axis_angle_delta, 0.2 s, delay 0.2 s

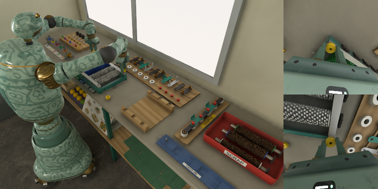R 584 -197 82, 0 0 -100, 92 39 0, 31. L 582 204 82, 0 0 -100, 41 -91 0, 30. Base. Camera -121 -1181 888, 50 56 -66, 74 -68 -2

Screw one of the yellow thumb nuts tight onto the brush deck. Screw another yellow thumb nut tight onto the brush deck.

right position: 0.1 -0.1 0.1; rotation: 0.00 0.01 1.00 44.5; gripper: 4.6
left position: 0.0 -0.1 0.1; rotation: 0.00 0.00 1.00 44.4; gripper: 4.0
base: 0.0 0.0 0.0
